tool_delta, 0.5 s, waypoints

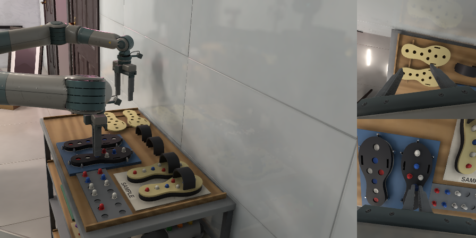R -268 664 1249, 0 100 -1, 44 -1 -90, 12. L -230 591 1719, 0 100 0, 71 0 -70, 90. Base. Camera 726, 3 38 93, 100 -7 0

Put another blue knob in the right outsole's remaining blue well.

R501495511501501500488 L500500500 B500500500
